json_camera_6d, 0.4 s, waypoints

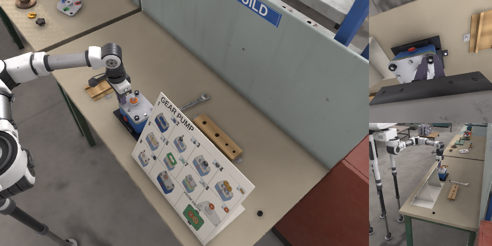R -246 -93 1142, -3 57 82, -62 -66 43, 16. Base. Camera 998, 3 -57 -82
{"arm": {"position": [-0.246, -0.093, 1.142], "rotation": [-0.785, 0.495, -0.373, -0.619, -0.655, 0.432], "gripper": 0.016}, "base": [0.000, 0.000, 0.000]}

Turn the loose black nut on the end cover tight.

{"arm": {"position": [-0.246, -0.093, 1.141], "rotation": [-0.762, 0.518, -0.388, -0.646, -0.638, 0.418], "gripper": 0.031}, "base": [0.000, 0.000, 0.000]}
